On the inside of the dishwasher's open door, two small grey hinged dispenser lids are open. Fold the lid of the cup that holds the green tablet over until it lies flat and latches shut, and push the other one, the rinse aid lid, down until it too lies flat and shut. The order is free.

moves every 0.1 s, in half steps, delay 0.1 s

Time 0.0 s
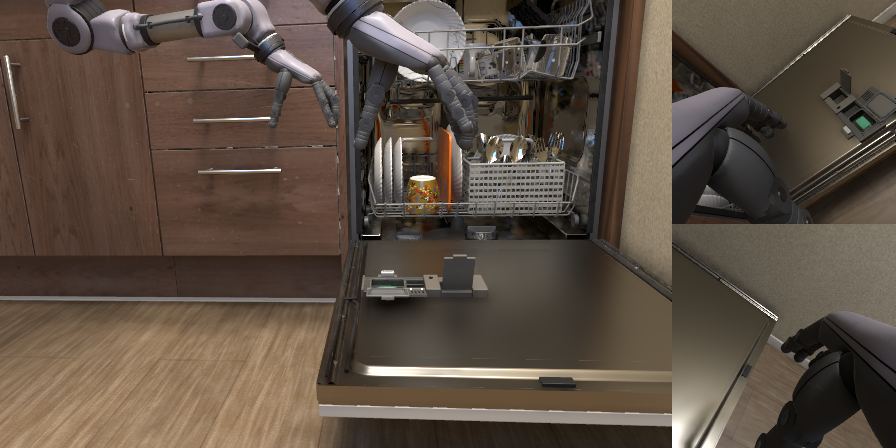C514 R525512403500600500599500487096t515488623i526605624m505606625r484606622l460602603e420456388 L486512511500600500401500512096t515512623i526395624m505394625r484394622l460398603e381463519

hold
Lt507496501i500497499m500499500
Lt537474501i501491496m500491499r500496499
Lt558443487i503475486m500478495r499486495l499495497
Lt551418467i504468477m500461483r497472485l498490493
Lt511411453i504470475m500464479r497469480l496483486
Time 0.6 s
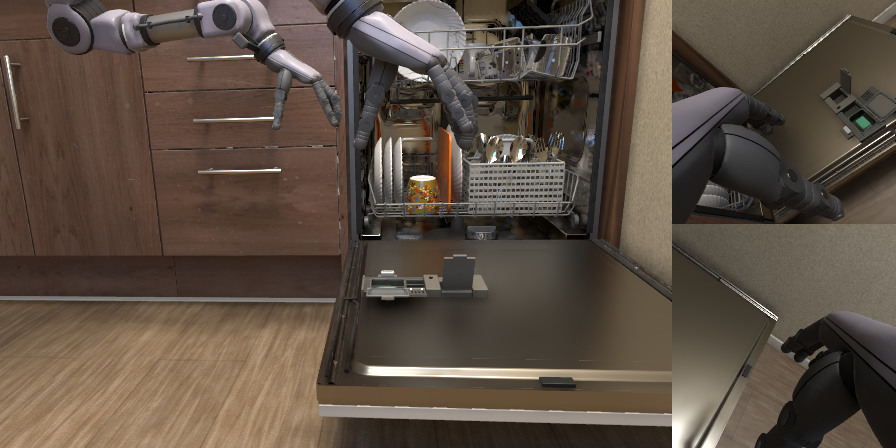C514 R525512403500600500599500487096t515488623i526605624m505606625r484606622l460602603e420456388 L486512511500600500401500512089t551489624i527386621m505384624r483389620l460397603e381463519

Lt486438463i502484485l496483484
Li501496495m500491491r499491492l498493493
Lt490492497i500502503m500499499l500499498
Lt494505506i497527521m500521514r501509508
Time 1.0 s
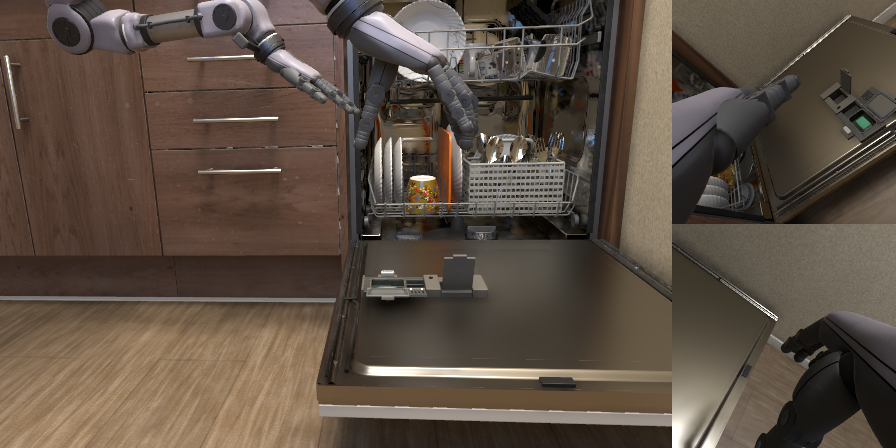C514 R525512403500600500599500487096t515488623i526605624m505606625r484606622l460602603e420456388 L486512511500600500401500512033t564402576i530359600m505348604r480358601l456380588e381463519

Lt491520512i494559528m500574519r505552520l505523513
Lt481535511i492581520m500601485r508592497l513562507
Lt470544502i494567505m500580456r507587458l516577476
Lt471537496m500537457r503549447l510553458
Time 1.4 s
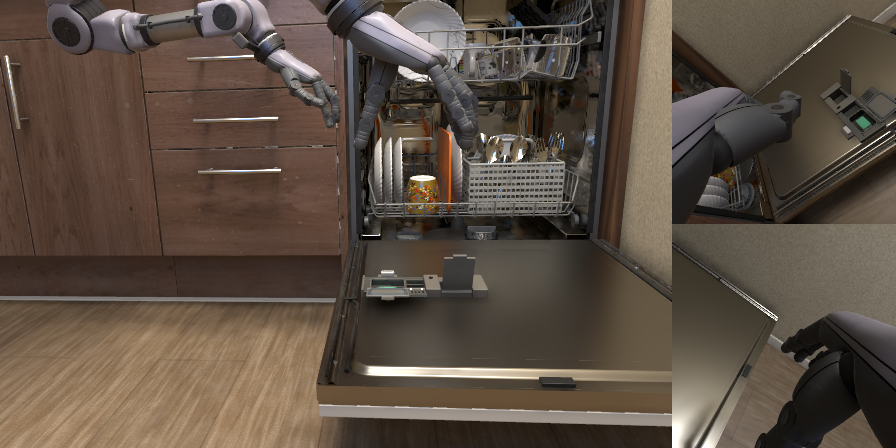C514 R525512403500600500599500487096t515488623i526605624m505606625r484606622l460602603e420456388 L486512511500600500401500512000t552417587i524414629m505420621r485412620l463409605e381463519

Lt480524493l503520465
Lt491510495i500503499m500502493
Lt491505496i500497501r500500497l500501494
Lt496501497l500499496 B502502497
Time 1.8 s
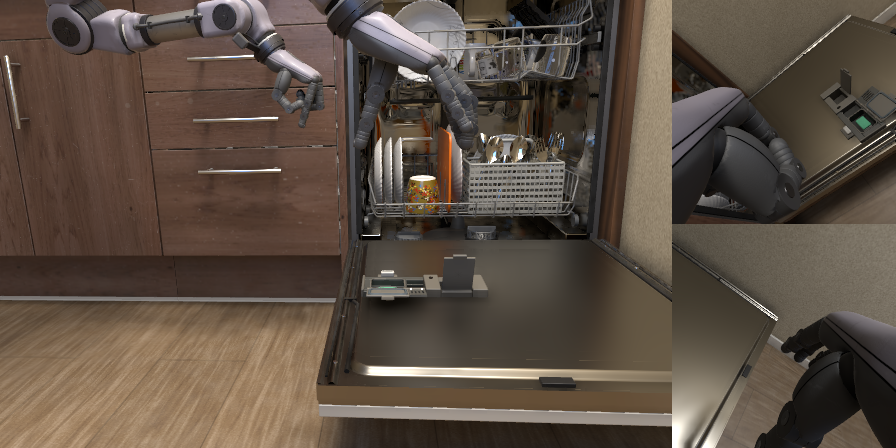C514 R525512403500600500599500487096t515488623i526605624m505606625r484606622l460602603e420456388 L486512511500600500401500512000t526455584i520452625m505457577r489461568l473463563e381463519

Lt498501498 B506506488
B512513475
B519519462
B525525451
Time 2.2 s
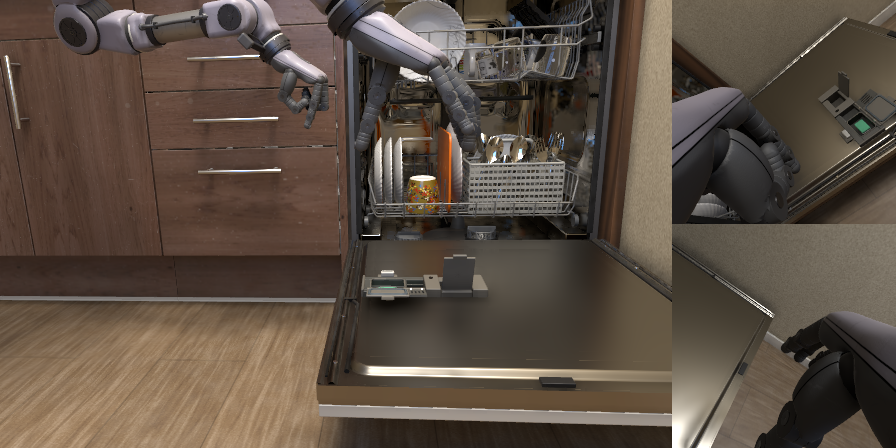C514 R525512400500600500599500483096t515488623i526605624m505606625r484606622l460602603e422456388 L491512509500600500401500516000t521456581i520453625m505457575r489460566l473462559e387463521

B531529441
B535533433
B537535428
B539537424
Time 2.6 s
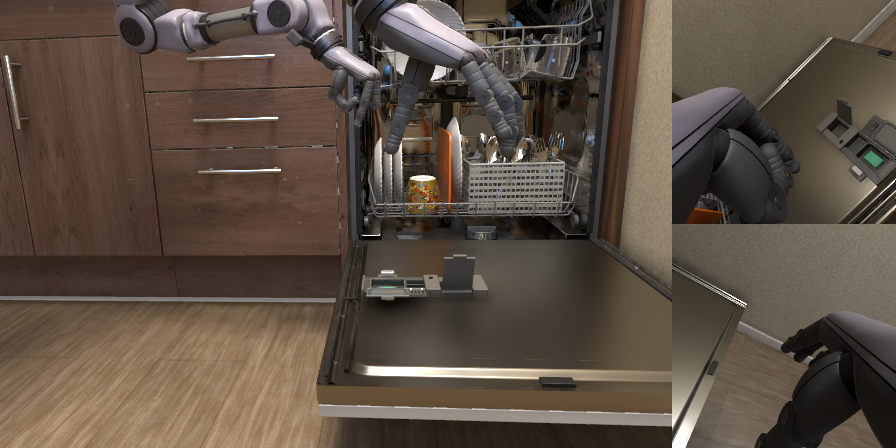C514 R533512385500600500595500467096t515488623i526605624m505606625r484606622l460602603e428456390 L517512498500600500405500532000t521456581i520453625m505457575r489460566l473462559e416463526

B541538421
B541538422
B540537424
B538536427
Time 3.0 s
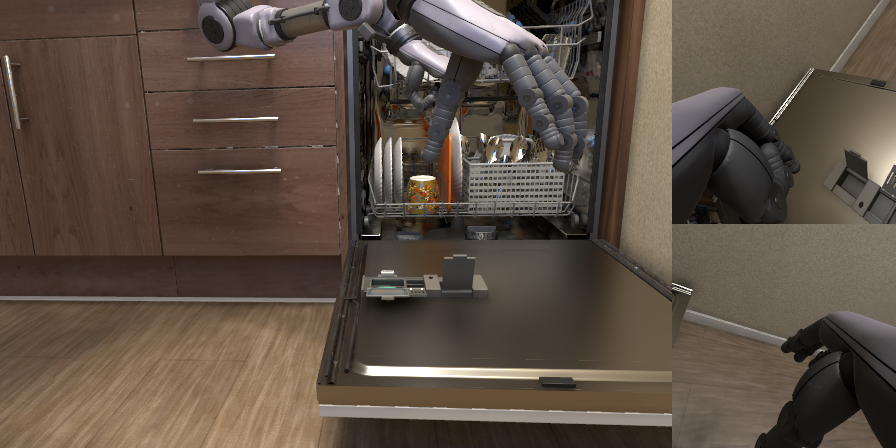C514 R538511363500600500585500447096t515488623i526605624m505606625r484606622l460602603e437456391 L548512476500600500415500552000t521456581i520453625m505457575r489460566l473462559e456463527

B534532434
B529528443
B525524452
B519518463
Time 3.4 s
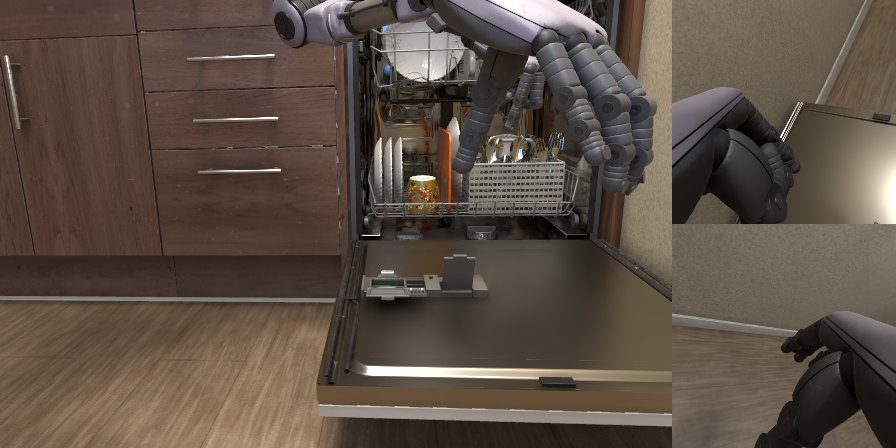C514 R539511342500600500572500431096t515488623i526605624m505606625r484606622l460602603e444456391 L571512451500600500427500568000t521456581i520453625m505457575r489460566l473462559e490463519

B512512475
B505506488
hold
hold
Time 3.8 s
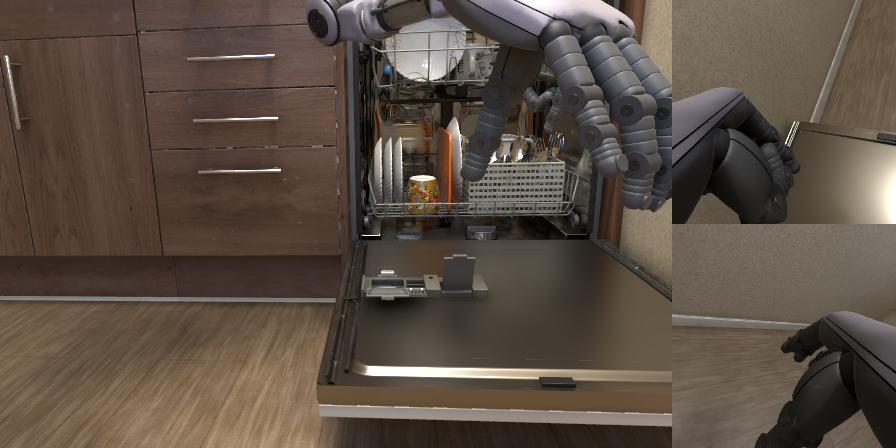C514 R537511333500600500567500425096t515488623i526605624m505606625r484606622l460602603e447456390 L579511440500600500433500574000t521456581i520453625m505457575r489460566l473462559e503463515

hold
hold
hold
hold
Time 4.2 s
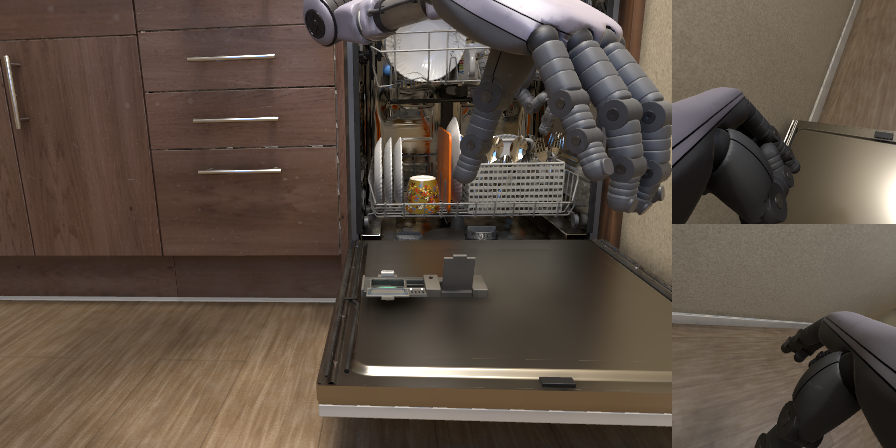C514 R536512334500600500567500425096t515488623i526605624m505606625r484606622l460602603e447456390 L577512440500600500433500574000t521456581i520453625m505457575r489460566l473462559e503463515

hold
L484538506500506500500
L468574509502512501500
L458592515502514501500
